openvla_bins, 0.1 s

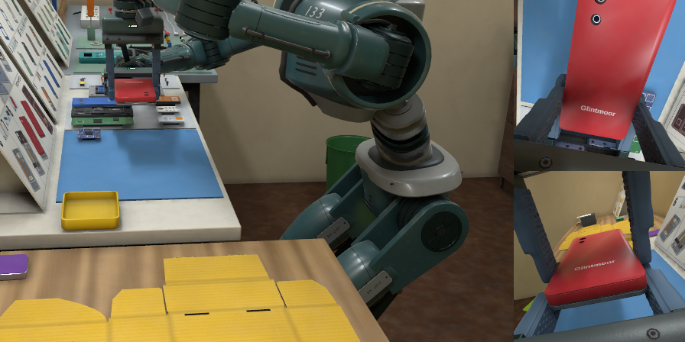R -234 -148 1490, 18 35 -92, -98 2 -19, 71. L -234 -173 1483, -4 94 35, -98 3 -18, 71. Base. Camera 487, 5 -94 -34

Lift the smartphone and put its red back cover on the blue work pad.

128 128 128 128 128 128 139 128 125 127 128 128 128 139 128 128 128
